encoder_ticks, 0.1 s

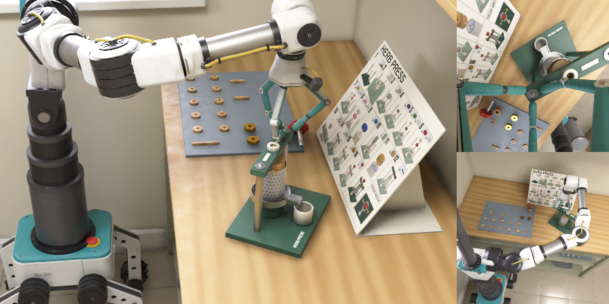R joints 124 65 -108 72 -82 101 6, 572 -476 163, 0 0 -100, -100 0 0, 30, tips 0 -20 167, 19 11 168, -18 10 168. Torso joints 269. Base. Camera 272 -1814 1025, 11 83 -55, 99 -12 2
3462,2786,816,2862,1119,3193,2111,30,0,-20,167,19,11,168,-18,10,168,269,0,0,2048

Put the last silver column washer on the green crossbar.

3483,2773,827,2840,1121,3225,2104,30,0,-20,168,20,12,168,-18,10,168,270,0,0,2048
